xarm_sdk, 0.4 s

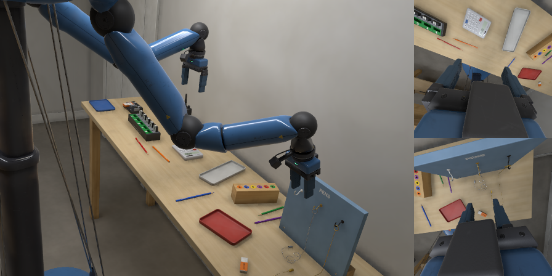R 452 -669 291, 27 -7 -96, -24 -97 0, 45. L 638 14 365, 0 0 -100, 0 -100 0, 94. Base. Camera -538 -1138 912, 68 60 -43, 70 -70 12
right.set_servo_cartesian([451.6, -668.5, 290.6, 179.9, -16.4, -13.9])
right.set_gripper_position(405)
left.set_servo_cartesian([637.5, 13.8, 365.2, -180.0, 0.0, 0.0])
left.set_gripper_position(850)
base.move(0.0, 0.0, 0.0)

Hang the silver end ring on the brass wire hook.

right.set_servo_cartesian([450.4, -668.2, 291.2, 180.0, -16.2, -13.8])
left.set_servo_cartesian([637.8, 13.8, 365.0, -180.0, 0.0, 0.0])
base.move(0.1, 0.0, 0.0)
